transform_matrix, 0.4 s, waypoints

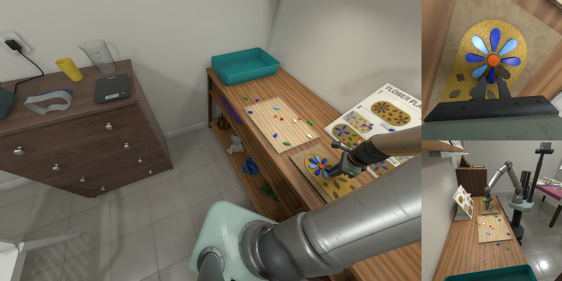R 437 -247 32, 0 0 -100, 97 -23 0, 24. Base. Camera -1 177 640, 52 21 -82, 38 -93 0
matrix: 0.226 0.974 0.001 0.437 0.974 -0.226 0.000 -0.247 0.001 0.001 -1.000 0.032; gripper: 0.024
base: 0.000 0.000 0.000

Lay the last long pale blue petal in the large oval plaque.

matrix: 0.222 0.975 -0.001 0.440 0.975 -0.222 -0.005 -0.244 -0.005 0.000 -1.000 0.044; gripper: 0.029
